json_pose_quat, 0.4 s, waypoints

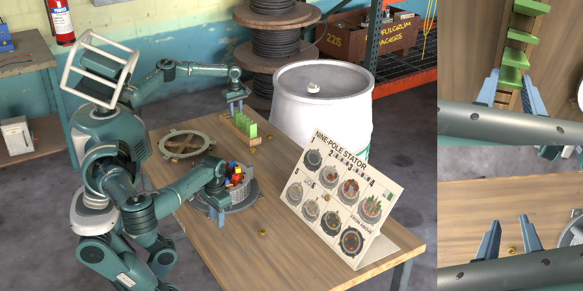R 361 -301 133, 1 0 -100, -49 87 0, 30. L 539 485 91, 1 0 -100, -93 -37 -1, 33. Base. Camera 279 -1450 1130, 7 85 -53, 99 -12 -5
{"right": {"position": [0.361, -0.301, 0.133], "rotation": [0.002, -0.252, 0.968, -0.001], "gripper": 0.030}, "left": {"position": [0.539, 0.485, 0.091], "rotation": [0.001, -0.827, 0.562, -0.003], "gripper": 0.033}, "base": [0.000, 0.000, 0.000]}

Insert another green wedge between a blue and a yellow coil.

{"left": {"position": [0.539, 0.485, 0.168], "rotation": [0.001, -0.826, 0.564, -0.004], "gripper": 0.027}}
